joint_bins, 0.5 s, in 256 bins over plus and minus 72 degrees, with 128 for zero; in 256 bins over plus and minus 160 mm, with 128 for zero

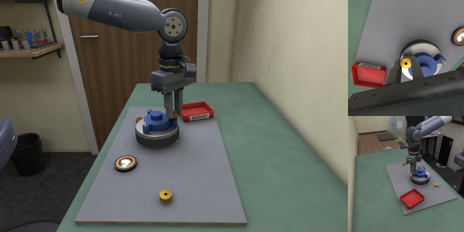R joints 9 55 51 0 73 -127, 651 -91 97, 0 0 -100, -88 -47 0, 23. Torso joints 480. Camera 496 -613 365, 25 85 -46, 95 -30 -3

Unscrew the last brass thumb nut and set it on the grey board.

128 128 128 128 128 64 28 128
